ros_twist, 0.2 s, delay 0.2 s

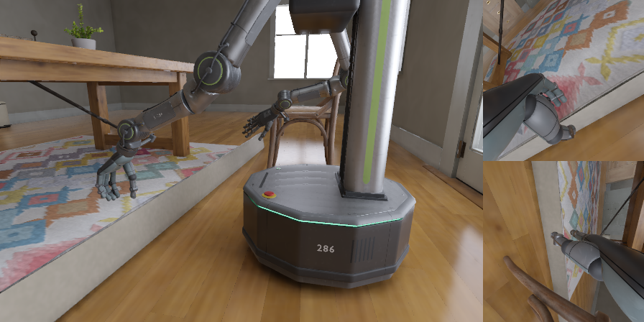R 289 -575 349, -1 -70 -71, 96 19 -20, 58, tips 82 105 103, 41 173 112, 7 187 116, -27 176 112, -58 147 98. L 677 224 247, -14 2 -99, -99 10 14, 55, tips 18 -19 148, 25 -92 149, 5 -92 149, -15 -93 145, -33 -95 130. Camera 74 1044 613, 21 -94 -26, -98 -22 0

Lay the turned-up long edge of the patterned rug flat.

right_twist: {linear: {x: 0.000, y: -0.002, z: -0.093}, angular: {x: 0.00, y: 0.00, z: 0.00}}
right_gripper: {position: 0.058}
right_thumb: {thumb_x: 0.000, thumb_y: 0.000, thumb_z: 0.000}
right_index: {index_x: 0.000, index_y: 0.000, index_z: 0.000}
right_middle: {middle_x: 0.000, middle_y: 0.000, middle_z: 0.000}
right_ring: {ring_x: 0.000, ring_y: 0.000, ring_z: 0.000}
right_little: {little_x: 0.000, little_y: 0.000, little_z: 0.000}
left_twist: {linear: {x: -0.003, y: 0.002, z: -0.094}, angular: {x: 0.00, y: 0.00, z: 0.00}}
left_gripper: {position: 0.055}
left_thumb: {thumb_x: 0.000, thumb_y: 0.000, thumb_z: 0.000}
left_index: {index_x: 0.000, index_y: 0.000, index_z: 0.000}
left_middle: {middle_x: 0.000, middle_y: 0.000, middle_z: 0.000}
left_ring: {ring_x: 0.000, ring_y: 0.000, ring_z: 0.000}
left_little: {little_x: 0.000, little_y: 0.000, little_z: 0.000}
